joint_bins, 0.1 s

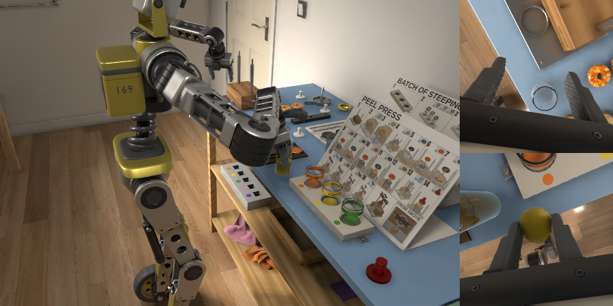R joints 56 72 -69 136 -121 83 -108, 353 -265 115, 27 -4 -96, -16 -99 0, 36. L joints 94 78 -100 128 -117 90 -77, 383 367 170, 26 32 -91, 78 -62 0, 72. Torso joints 470. Base. Camera -163 -1164 716, 31 81 -49, 93 -35 0

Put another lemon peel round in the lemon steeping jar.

127 136 130 115 135 117 109 81 128 128 128 128 128 128 128 167 128 128 128 128
